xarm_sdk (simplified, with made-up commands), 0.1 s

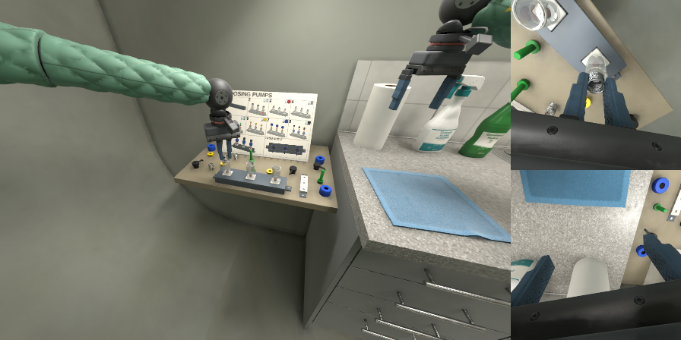R 599 -486 302, 0 0 -100, 0 100 0, 110. L 695 58 108, 0 0 -100, -27 96 0, 20. Camera 148 -10 428, 81 -6 -58, -8 -100 0
right.set_servo_cartesian([598.8, -486.5, 301.6, 179.9, 0.0, -180.0])
right.set_gripper_position(850)
left.set_servo_cartesian([695.1, 58.2, 107.9, -180.0, -0.2, -164.5])
left.set_gripper_position(152)

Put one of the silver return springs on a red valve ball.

right.set_servo_cartesian([598.6, -486.5, 301.7, 179.8, 0.0, -180.0])
left.set_servo_cartesian([694.8, 57.3, 106.8, -179.9, -0.2, -164.5])
left.set_gripper_position(134)
